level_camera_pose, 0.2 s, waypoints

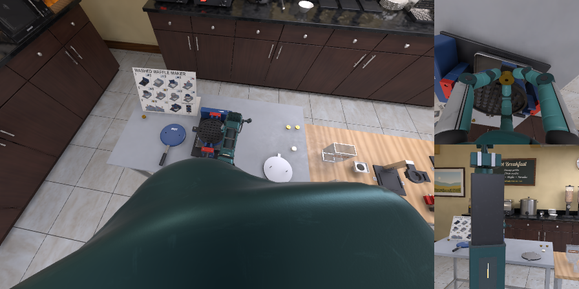R 72 768 450, -13 99 3, -38 -2 -92, 26, tips 0 -21 153, 19 11 152, -18 10 153. Base. Camera 902, 0 90 43, 100 0 0
R518692363487599503462498408026t500500500i500500500m500500500 B500500500

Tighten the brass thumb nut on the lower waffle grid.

R518692363486599503461497408010t500504498i496497498m506496497
